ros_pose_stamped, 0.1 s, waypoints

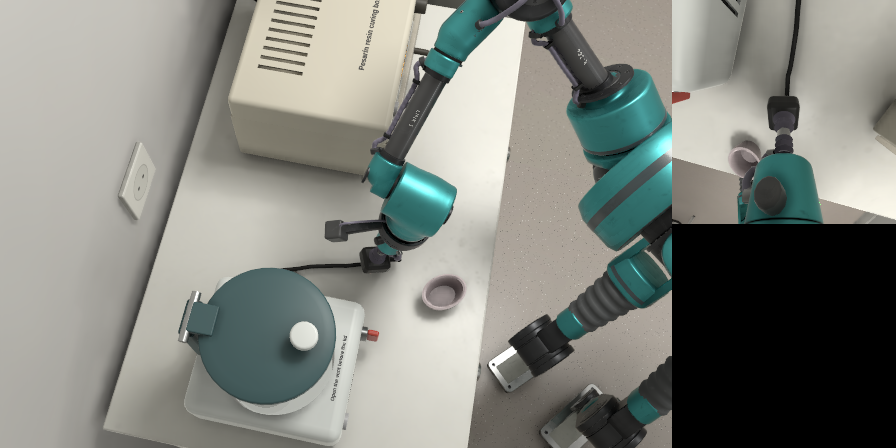R 365 -338 50, 24 -11 -97, -23 -97 5, 0. Camera 608 -105 1037, -21 -29 -93, -81 59 0
pose: {position: {x: 0.3645, y: -0.3379, z: 0.0498}, orientation: {x: 0.985, y: -0.113, z: 0.126, w: 0.040}}
gripper: {position: 0.0000}

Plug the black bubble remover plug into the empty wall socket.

pose: {position: {x: 0.3680, y: -0.3403, z: 0.0737}, orientation: {x: 0.985, y: -0.107, z: 0.129, w: 0.035}}
